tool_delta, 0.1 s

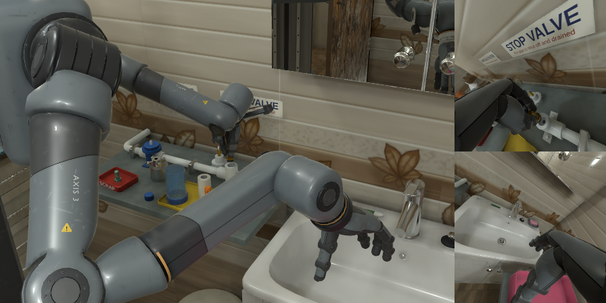R 173 604 715, 0 100 1, 82 0 57, 96, tips 17 -13 122, 29 106 123, 6 107 125, -18 107 121. L -26 716 1321, 0 100 1, 36 1 -93, 3, tips 16 -36 123, 24 -58 125, 6 -53 124, -13 -42 59. Base. Camera 819, -2 48 88, 100 5 0

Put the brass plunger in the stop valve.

R500500500 L502504503500500500497t502495499i500505498m500501499r500500499 B500500500
